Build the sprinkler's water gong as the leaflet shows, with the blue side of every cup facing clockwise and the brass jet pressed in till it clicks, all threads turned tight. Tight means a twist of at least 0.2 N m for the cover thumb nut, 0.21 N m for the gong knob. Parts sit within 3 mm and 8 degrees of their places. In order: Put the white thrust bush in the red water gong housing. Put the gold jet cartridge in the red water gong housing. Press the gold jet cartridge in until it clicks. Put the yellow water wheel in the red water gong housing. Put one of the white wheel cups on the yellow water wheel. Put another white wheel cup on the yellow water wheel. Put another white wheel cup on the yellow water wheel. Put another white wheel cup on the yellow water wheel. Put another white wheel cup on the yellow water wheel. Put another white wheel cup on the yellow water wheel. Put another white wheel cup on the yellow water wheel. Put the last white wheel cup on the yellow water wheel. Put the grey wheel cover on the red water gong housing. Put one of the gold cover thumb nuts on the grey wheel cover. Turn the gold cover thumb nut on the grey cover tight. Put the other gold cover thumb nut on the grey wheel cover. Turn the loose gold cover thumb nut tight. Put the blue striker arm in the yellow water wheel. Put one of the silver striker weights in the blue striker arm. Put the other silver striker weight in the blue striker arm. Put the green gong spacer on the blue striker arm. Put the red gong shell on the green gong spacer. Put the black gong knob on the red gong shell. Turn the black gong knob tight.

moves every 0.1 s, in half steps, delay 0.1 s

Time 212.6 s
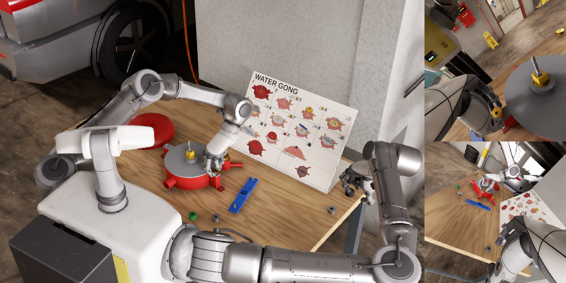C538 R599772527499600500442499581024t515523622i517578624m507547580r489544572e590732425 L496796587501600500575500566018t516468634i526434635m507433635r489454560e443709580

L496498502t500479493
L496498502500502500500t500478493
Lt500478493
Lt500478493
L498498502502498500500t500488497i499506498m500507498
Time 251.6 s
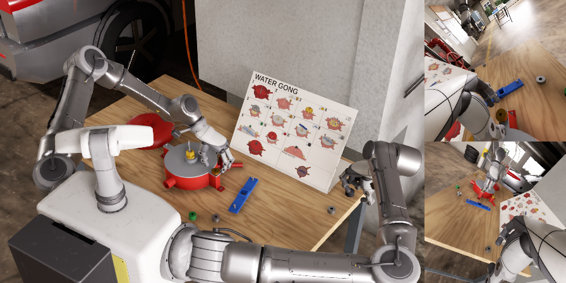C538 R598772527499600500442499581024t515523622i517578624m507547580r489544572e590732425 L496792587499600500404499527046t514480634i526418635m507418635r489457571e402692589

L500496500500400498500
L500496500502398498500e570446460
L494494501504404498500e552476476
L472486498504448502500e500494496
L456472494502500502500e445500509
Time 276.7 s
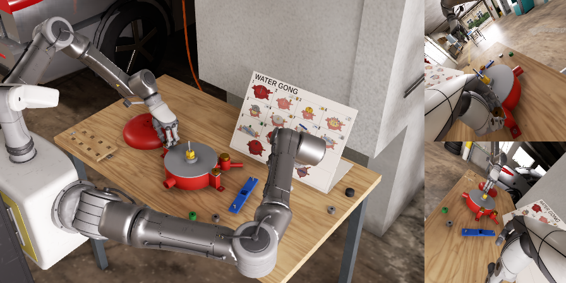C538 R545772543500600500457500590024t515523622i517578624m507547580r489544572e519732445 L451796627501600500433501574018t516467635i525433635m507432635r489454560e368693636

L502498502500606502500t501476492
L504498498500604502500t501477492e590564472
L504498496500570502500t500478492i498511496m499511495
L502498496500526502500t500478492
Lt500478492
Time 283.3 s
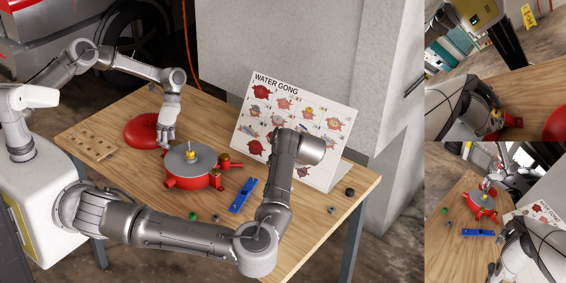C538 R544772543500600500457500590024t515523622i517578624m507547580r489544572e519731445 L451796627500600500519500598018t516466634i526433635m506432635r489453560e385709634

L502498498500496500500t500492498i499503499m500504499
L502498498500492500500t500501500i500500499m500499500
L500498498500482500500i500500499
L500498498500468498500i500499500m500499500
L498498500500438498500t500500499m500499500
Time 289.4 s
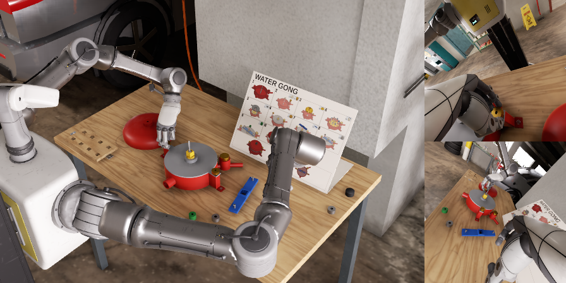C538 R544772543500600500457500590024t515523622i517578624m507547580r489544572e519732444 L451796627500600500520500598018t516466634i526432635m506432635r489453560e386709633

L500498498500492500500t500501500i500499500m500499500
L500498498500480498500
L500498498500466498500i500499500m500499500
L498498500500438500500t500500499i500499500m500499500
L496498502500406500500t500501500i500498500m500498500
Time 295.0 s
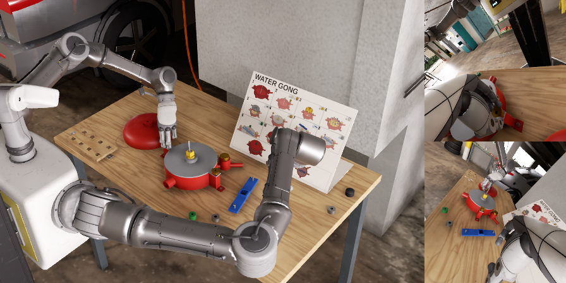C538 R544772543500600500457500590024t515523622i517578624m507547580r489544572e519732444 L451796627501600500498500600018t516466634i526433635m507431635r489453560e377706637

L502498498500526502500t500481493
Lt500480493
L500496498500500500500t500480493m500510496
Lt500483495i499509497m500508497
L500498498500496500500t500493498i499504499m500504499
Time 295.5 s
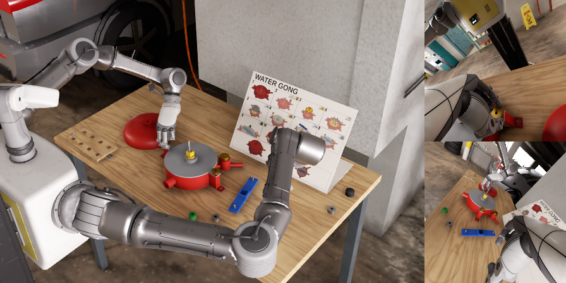C538 R544772543500600500457500590024t515523622i517578624m507547580r489544572e519732445 L451796627500600500520500598018t516467633i526433635m506432635r489453560e386709633

L500498498500492500500t500501500i499500500m499500500
L500498498500482500500i500499500m500499500
L500498500500468498500i500499500
L498498500500438498500t500500499i500499500m500499500
L496498502500406498500t500502500i500498500m500497500
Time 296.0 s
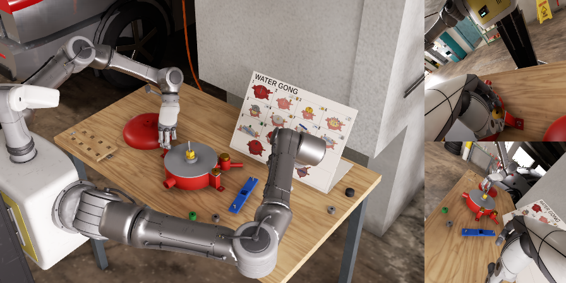C538 R545773543499600500457499590024t515523622i517578624m507547580r489544572e519732444 L452796627500600501500499600022t515469634i526431635m506431635r489453560e382708635

L494498503500388498500t499506500i500494500m500494500r500501502
L492496501500384498500t499507500i499491499m500493500r500502505
L494496497500384498500t499505501i499494500r500501506
L498498496500384496500i500498500m501497500r500501506
L498496496500382496500r500501505
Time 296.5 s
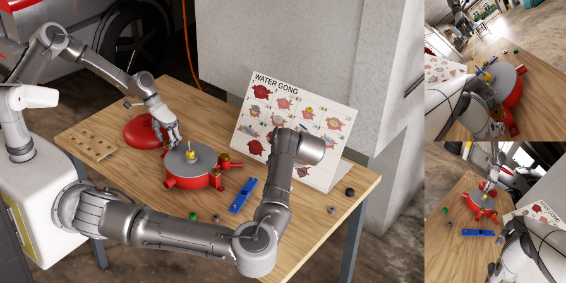C538 R544772543499600500457499590024t515523622i517578624m507547580r489544572e519732444 L451796627499600500414499550038t514476634i525422635m506423635r489455566e361698640

L498496496500384498500r500501504
L500496496500384498500e554438459
L500496498502384498500e550478475
L494502501504384502500e544522496
L492504501502384502500e547554506
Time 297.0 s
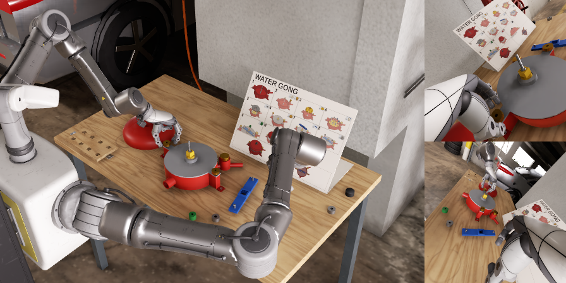C538 R545772543499600500457499590024t515523622i517578624m507547580r489544572e519732445 L452795626501600499416501446038t514477634i526422635m507422635r489456571e367683633

L494504499502384502500e573542487
L498500496502384504500
L500498496502384504500e600510453
L500498498502388502500
L498498498502424502500
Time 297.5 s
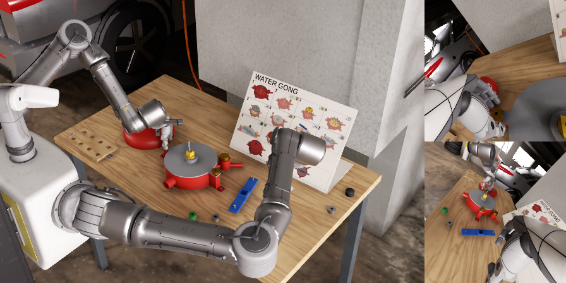C538 R545772543499600500457499590024t515523622i517578624m507547580r489544572e519732445 L452796626501600499508499400038t514477634i526422635m507422635r489456571e385691628

L496500498500470502500
hold
hold
Lt500498500m500501500
Lt501494500i500504500m500504500
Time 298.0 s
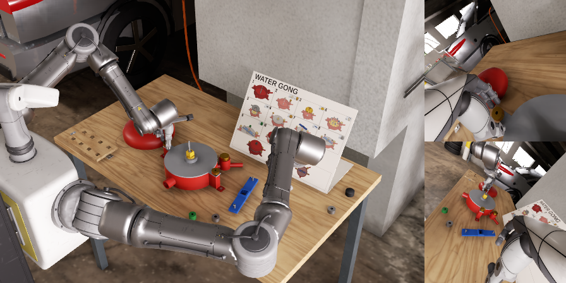C538 R544772543500600500457500590024t515523622i517578624m507547580r489544572e519731445 L452796626500600500531500405038t514476634i526422635m507422635r489456571e391693625

Lt501494500m500505500
Lt501494500i500504500m500505500
Lt501495500i500504500m500505500
Lt501496500i500504500m500505500
Lt500500499i500504500m500505500
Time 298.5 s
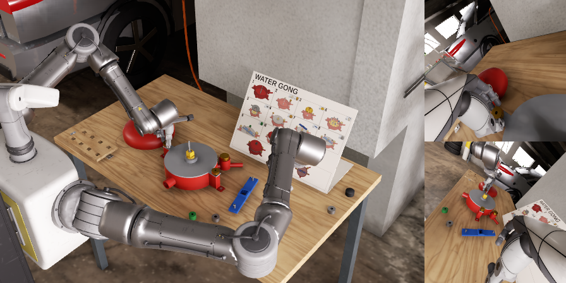C538 R544772543500600500457500590024t515523622i517578624m507547580r489544572e519731445 L452796626500600500531500405024t515468635i526428635m507429635r489456571e391693625

Li500504500m499500500
Li500504500m500499499
Lt500499500i500501500m500502499
Lt501491498i499503498m500506498r500500499
Lt501489497i499504498m500507498r500500497
L498498498500502500500t501489497i499505498m500507498
L498498498500536500500t501487497i499507499m500508498r500500497e486492505
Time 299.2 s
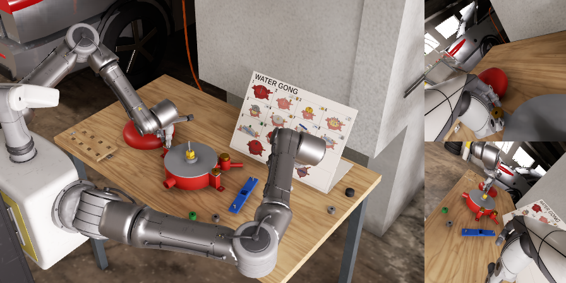C538 R544772543499600500457499590024t515523622i517578624m507547580r489544572e519731445 L452796626500600500531500405020t516467633i526432635m507431635r489456569e391693625

L498498498500578500500t501487496i499507498m499509497r500500497
L496498498500602498500t501486496i499508498r500500497e429492539
L494498499500608498500t501483495m500510496r500500497
L494498499500608498500t501481494i498509497m500511495r500499497e410506544
L494498499498606500500t501480493i498510497r500499497
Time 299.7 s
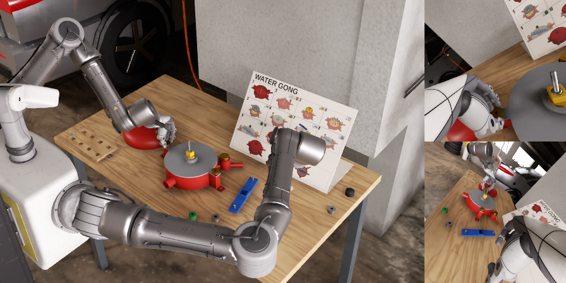C538 R544772543499600500457499590024t515523622i517578624m507547580r489544572e519732445 L452796626500600501454500411019t516467634i526432635m507431635r489456564e378690632

L496498500498606500500t501480493r500499497e401532543
L496498502498608498500t501481494r500499498
L494498503498608498500t501480494e455500510
L496498502498606498500t501480494r500499499
L498498504498606498500t501481494
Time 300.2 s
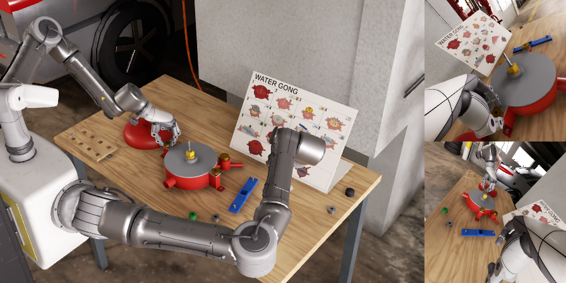C538 R544772543500600500457500590024t515523622i517578624m507547580r489544572e519732444 L451796626499600501400499492018t516466634i526432635m506431635r489454561e357693639

L500498504498608498500t500480494e560484478
L502496504498608500500t500480493e563518488
L500496504498606502500t501479493i499508497m500510496e556556503
L500498504498606502500t501479492e551582509
L500498504500606502500t500479493e560590503
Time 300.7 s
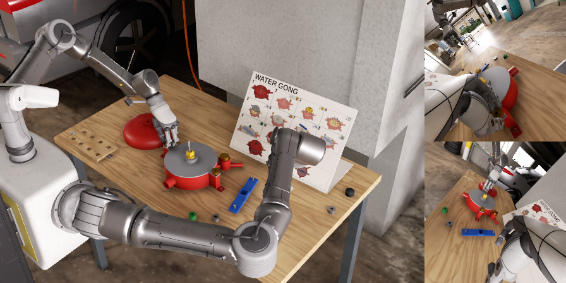C538 R544772543500600500457500590024t515523622i517578624m507547580r489544572e519732445 L451796626501600500441500581018t516467634i526433635m507432635r489454560e368693637

L502498502500606502500t500480493
L502498498500602502500t500481493i498510497e588562472
L502498498498570502500t500481494m499512495
L502498498498528502500t500480493
Lt500480493
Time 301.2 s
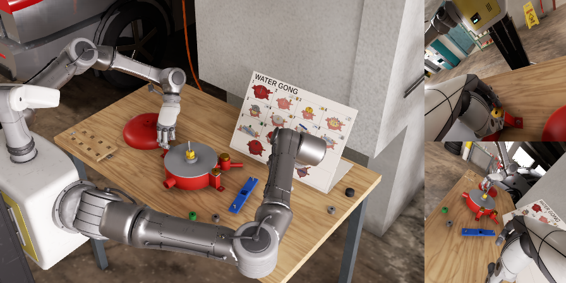C538 R545773543499600500457499590024t515523622i517578624m507547580r489544572e519732445 L451796627500600500519500598018t516467634i526433635m506432635r489454560e384709634

Lt500480493
Lt499486496i499506498m500508497
L500498498500496500500t500494498i500503499m500503499
L500498498502492500500t500501500i500499500m500499500
L500498498500480498500
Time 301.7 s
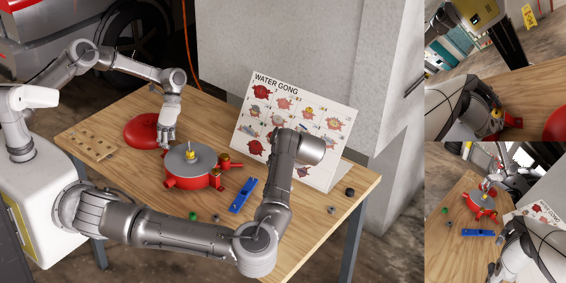C538 R544772543500600500457499590024t515523622i517578624m507547580r489544572e519732445 L451796627499600500518500598020t516468634i526432635m506432635r489454560e385710633

L500498498500468498500m500499500
L496498500500438500500t500500499i500499500m500499500
L496498502500406498500t500501500i500498500m500497500
L494498503500388498500t499505500i500494500m500494500r500501502
L492496501500384498500t499508500i499492500m500493500r500501506
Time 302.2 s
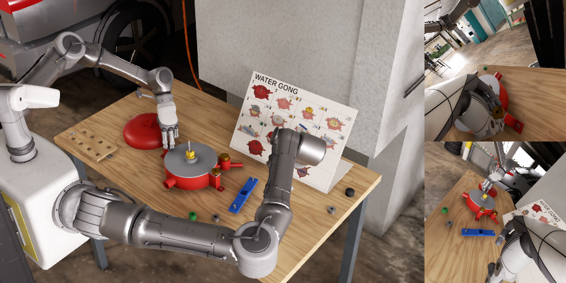C538 R545773543499600500457499590024t515523622i517578624m507547580r489544572e519732444 L452796627499600501462499592025t515470634i526429635m506429635r489454560e374706638

L494496499500384498500t499505500i500494500r500501506
L498496496500384496500i500498500m501497500r500501506
L498498496500384496500r500501505
L499498494500384498500r500501504
L500496496500384498500e568424450
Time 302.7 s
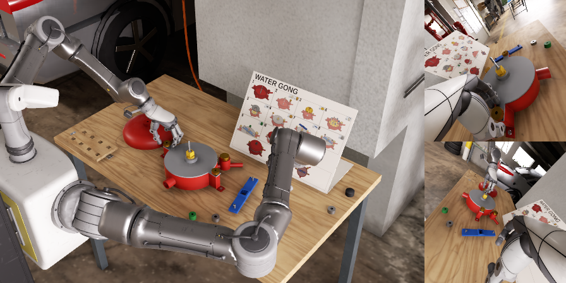C538 R544772543499600500457500590024t515523622i517578624m507547580r489544572e519732444 L451796626500600499400500509038t514476634i526423635m507422635r489456569e359692638

L500494500502384498500r500501501e565458460
L498498502504384500500e553506483
L494504501502384504500e547548504
L492504499502384504500e566546492
L494502497502384504500e591522466
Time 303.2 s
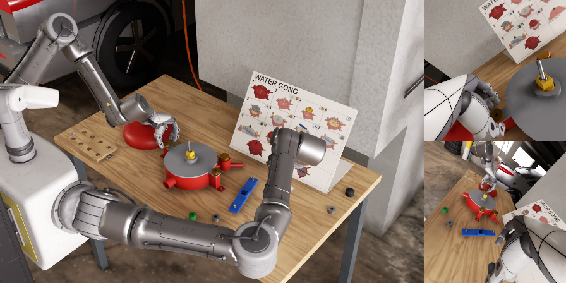C538 R544772543500600500457500590024t515523622i517578624m507547580r489544572e519732445 L452796626501600498446499416037t514476634i526423635m507422635r489457571e373686632

L500498496502384502500
L502496498502388502500e588514452
L498500498502424504500
L498498498502470502500
hold
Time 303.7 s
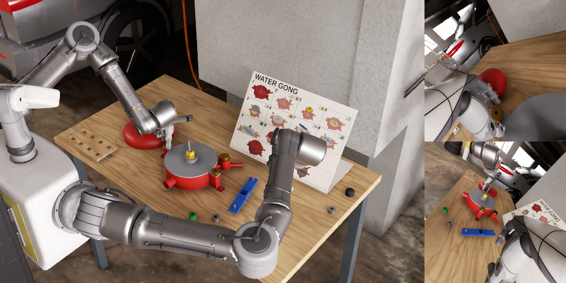C538 R545773543499600500457499590024t515523622i517578624m507547580r489544572e519732445 L452796626500600500530500405037t514476634i526423635m507422635r489457571e392690623

L496498500
Lm500501500
Lt500497500i500504500m500504500
Lm500505500
Lt500497500i500504500m500505500
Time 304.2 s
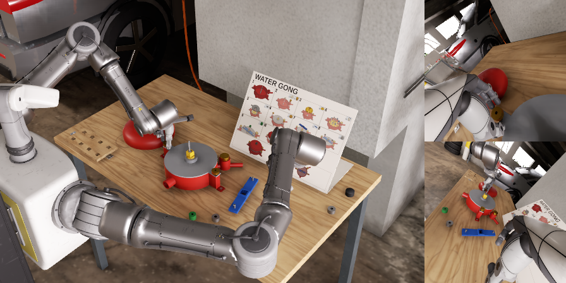C538 R545772543499600500457499590024t515523622i517578624m507547580r489544572e519732445 L452796626500600500531500405034t514474634i526425635m507425635r489457571e393690623

Lt500497500i500504500m500505500
Li500504500m500505500
Lt500497500i500505500m500505500
Lt500497501i500505500m500499500
Li500505500
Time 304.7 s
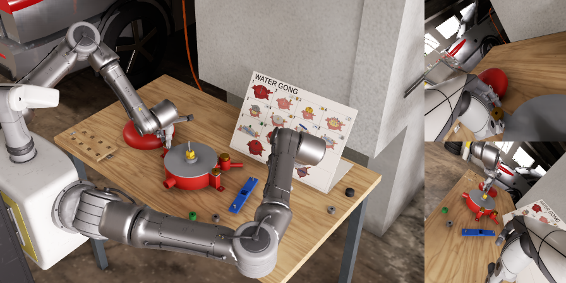C538 R544772543500600500457500590024t515523622i517578624m507547580r489544572e519732445 L452796626500600500531500405023t515470634i526431635m507430636r489457571e393690623

Lt501496500i499500500
Lt501494500
Lt501489497i499507498m500506498
Lt502478492i498515495m499512495r500500497
Lt502476491i498516495m499513495
L496498500500502500500t502476491r500500497
L496498498500538500500t502476491r500500497
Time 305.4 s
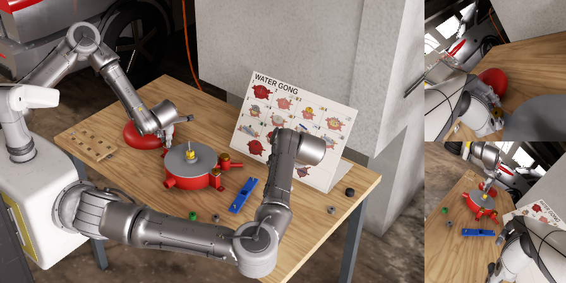C538 R545772543499600500457500590024t515523622i517578624m507547580r489544572e519732445 L452796626500600500531500405018t516466634i526433635m506431635r489457568e393690623

L496498498500584500500t502476491m500510496r500500497
L494498499500608500500t502475491i497515495m500511496r500500497e426494543
L494498499498616500500t502471489i497516494m500513495r500499497
L494498499498616500500t503468487i497518494m500515494r500499497e389526560
L494498501498616498500t503467486i496518493m500516493
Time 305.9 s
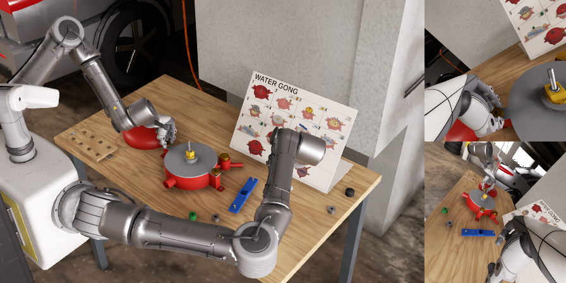C538 R544772543499600500457499590024t515523622i517578624m507547580r489544572e519732445 L452796626499600500450500414017t516466634i527434635m506431635r489456563e378689631

L496498502498616498500t503467486r500499498e411516534
L498498504500614498500t503467485
L498498504500598498500t503466485r500499499
L496498504498578498500t503466485r500498499
L499498506498568498500t503466485
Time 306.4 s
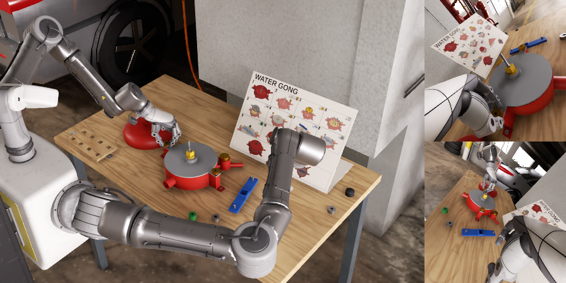C538 R544772543500600500457499590024t515523622i517578624m507547580r489544572e519732445 L451796626499600501400499495017t516467634i525435635m507431635r489455561e358692639

L501498506498564498500t503466485
L500496504500564500500t503466486m499514494e537496489
L500498504500564500500t503466486
L501498506500564500500t502466486
L502496504500564500500t502466486e536528499
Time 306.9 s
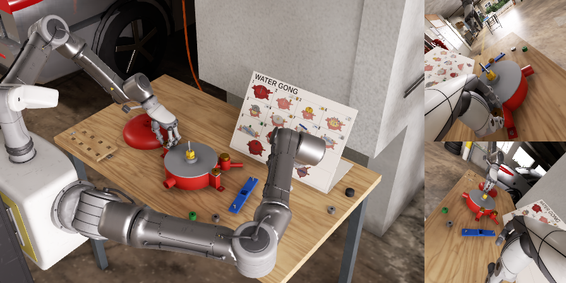C538 R544772543500600500457500590024t515523622i517578624m507547580r489544572e519732445 L451796626500600500415500552017t516467634i525435635m507432635r489453560e364690636

L502496504500564500500t502466486e531548507
L504496504500566500500t502466486i498516494e529558509
L504498504500566500500t502466486e533564507
L504498502500564500500t502466485i497517493
L500498500500564500500t502466485e551542489
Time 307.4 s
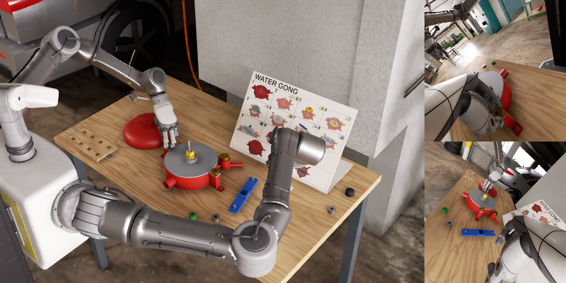C538 R544772543500600500457500590024t515523622i517578624m507547580r489544572e519732445 L451796627500600500459500591017t516466634i527433636m506433634r489453560e371701638

L500498498500566500500t502467486i496520492e557548487
L500498498500566502500t501467486
L498498498500564502500t501467486i496522492m500511495
L496498498500544502500t501467486
Lt501467486i496523491m500508496
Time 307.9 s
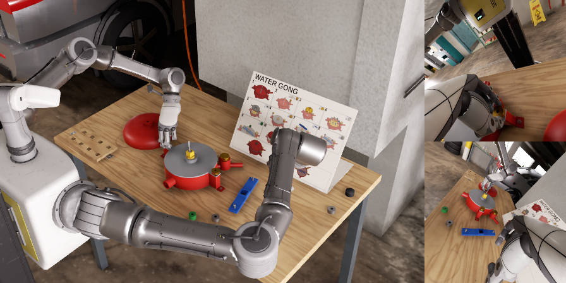C538 R545773543499600500457499590024t515523622i517578624m507547580r489544572e519732444 L452796627500600500515500599016t516466634i526431636m506436634r489453560e384709634

Lt501467486
L494496499500502500500t501467486
Lt501467486
L494496499500504500500t501467486
L494496499500520500500t500467486
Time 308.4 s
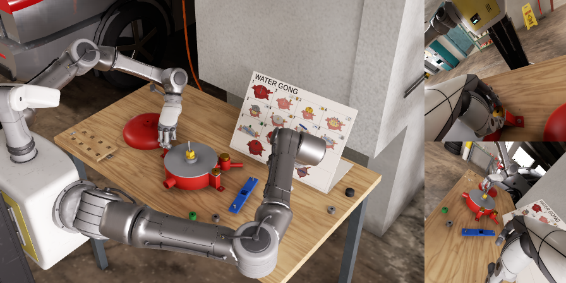C538 R545772543499600500457500590024t515523622i517578624m507547580r489544572e519731444 L452796627500600500519500598016t516466634i526431636m505436634r489453560e386710633

L494498499500544500500t500467486
L494496499502556500500t500467486
L492496499502556500500t500468486i496524490m501506497
L490496501500540500500t500468486i496525490m501505498
Lt500468486m501503498
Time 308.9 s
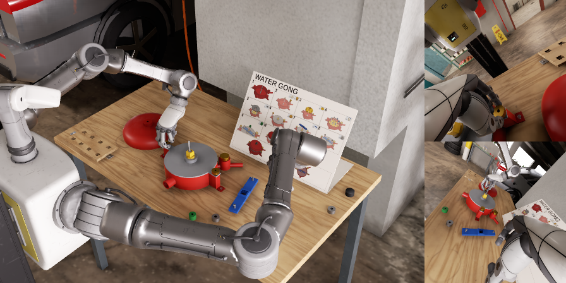C538 R545773543499600500457499590024t515523622i517578624m507547580r489544572e519731444 L453796626500600500556500583015t516465634i527430636m506439633r489453560e393712629

Lt500468486
Lt499468486
Lt499472489i496522492m500501499
Lt499488496i498510497
Lt500501500i501500500m500499500
Li501500500
Li500499500m500499500
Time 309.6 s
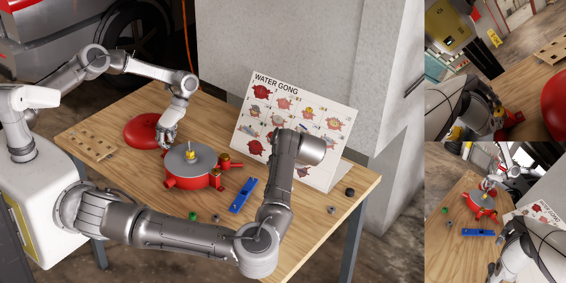C538 R545773543499600500457499590024t515523622i517578624m507547580r489544572e519731444 L453796626500600500558500581017t516467634i526429636m506438634r489453560e395712628

Lt500499500
Lt500501500i500498500m501498500
Lt499504500i500495500m501493500r500501502
Lt499508499i499494499m502487500r500502506
Lt498510500i499492499m502483500r500503507
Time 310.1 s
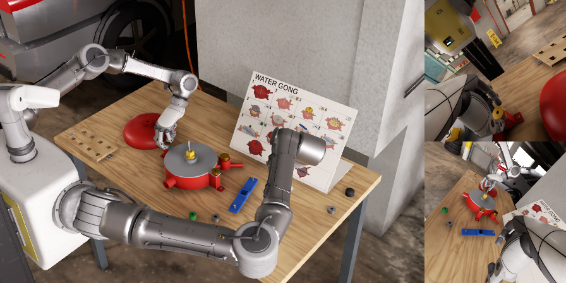C538 R544772543499600500457499590024t515523622i517578624m507547580r489544572e519732445 L452796627500600500559500581027t515471634i527425636m506431634r489454561e395712628

Li499494499m501488501r500502507
Lm500495501r500501505
Lm499500501
Lr500500502
L496498500500498500500
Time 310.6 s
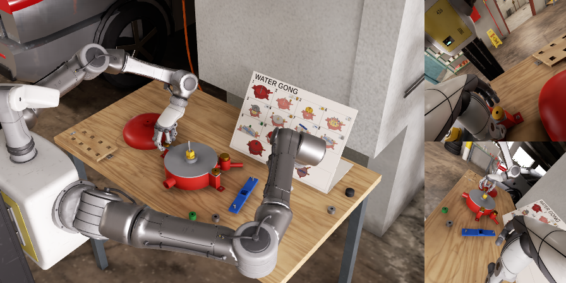C538 R545773543499600500457499590024t515523622i517578624m507547580r489544572e519732445 L452796627500600500559500581046t514480634i525418635m507418635r489457570e395712628

L496494500500464500500
L498490498500422500500
L496486500500400498500e425478541
L494484501500394498500
L496482500500394498500
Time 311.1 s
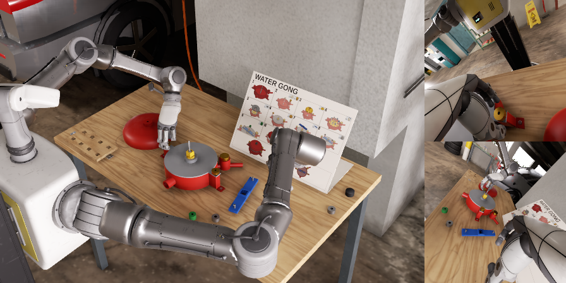C538 R544772543499600500457499590024t515523622i517578624m507547580r489544572e519732444 L452794627499600501505499600046t513480634i525418635m507418635r489457571e385709634

L498482500500394498500
L498486500500392496500
L496494498500392496500
L496496498498394496500
L496496498500394496500
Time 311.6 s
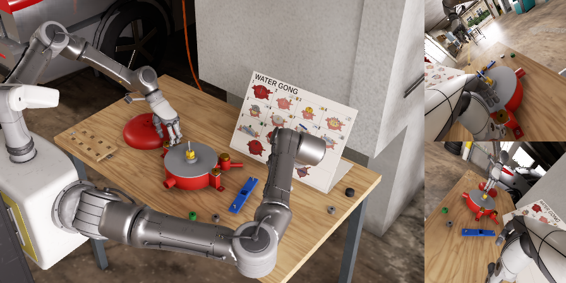C538 R544772543499600500457499590024t515523622i517578624m507547580r489544572e519732444 L452792626499600501419499558046t513480634i525418635m507418636r489457571e362697640

L498496498500394498500
L500496498500394498500
L500496500502394498500e562434450
L498494502502396500500e559460461
L492480503502430502500e528478477
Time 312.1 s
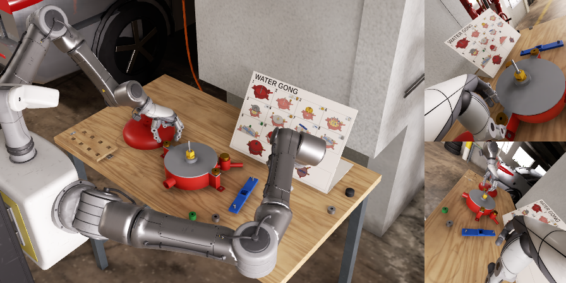C538 R545772543499600500457499590024t515523622i517578624m507547580r489544572e519732445 L453791626501600499407500464046t513480634i525418635m507418635r489457571e366679631

L492456499e499474484
L511434487504502500500
L536422471502516500500
L560434454502524500500
L575454445502530500500
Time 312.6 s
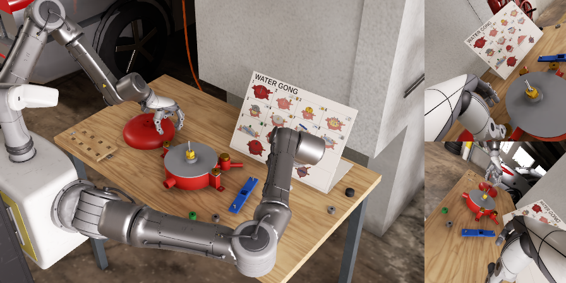C538 R544772543500600500457500590024t515523622i517578624m507547580r489544572e519732445 L458777623501600500412500452046t513480634i525418635m507418635r489457571e369668623

L583476440500532500500e572488451
L585490438500534500500
L587500436500538500500
L585508436500538498500
L585516438500538498500
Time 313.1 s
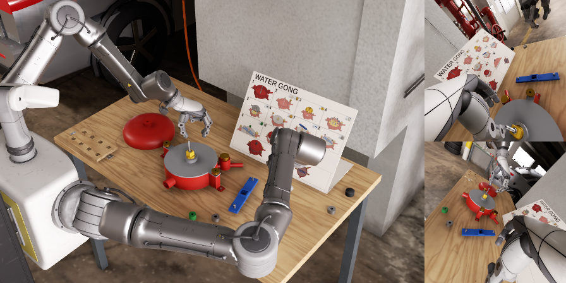C538 R545772543500600500457500590024t515523622i517578624m507547580r489544572e519732445 L482773606499600501401499483046t513480634i525418635m507418635r489457571e387664610

L585522438500540498500
L583530438498540498500
L579536441498538498500
L577544445500536498500
L576552447500534498500
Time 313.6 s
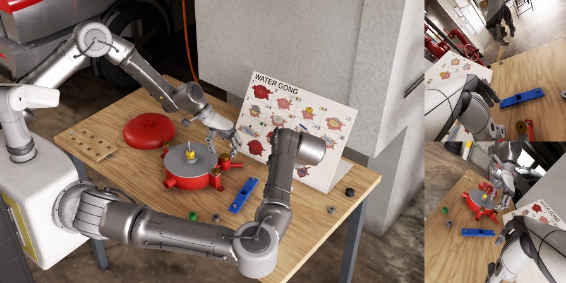C538 R545772543500600500457500590024t515523622i517578624m507547580r489544572e519731445 L505781589499600500402499519046t513480634i525418635m507418635r489457571e407676600

L568564450500530498500
L558574457500526498500e555618481
L539572468500520496500e536616503
L521564486500514498500e521600508
L506540495500508498500
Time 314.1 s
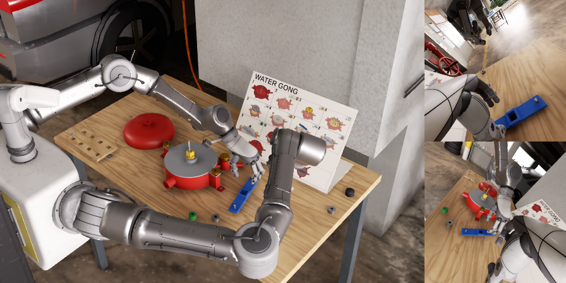C538 R545773543500600500457500590024t515523622i517578624m507547580r489544572e519732445 L521799578499600501410499543046t513480634i525418635m507418635r489457571e423701592

L498516498
hold
hold
hold
hold
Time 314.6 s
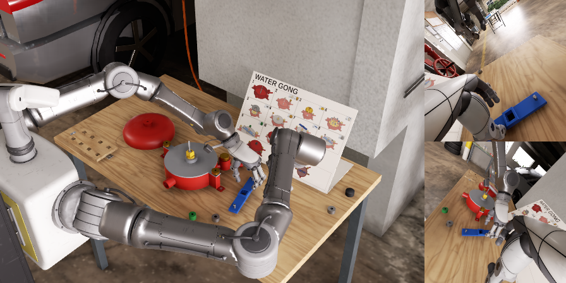C538 R544772543500600500457499590024t515523622i517578624m507547580r489544572e519731445 L522802577500600501411500545046t513480634i525418635m507418636r489457571e424708593

L494498503
hold
hold
hold
L491508489
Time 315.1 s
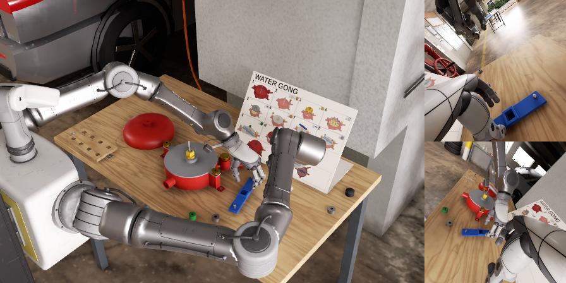C538 R544772543500600500457499590024t515523622i517578624m507547580r489544572e519731445 L522802578500600501411500545046t513480634i525418635m507418636r489457571e424708593

L484518479498500500500e497522510
L486528483
L491534493
L493532495500502500500
L496522496
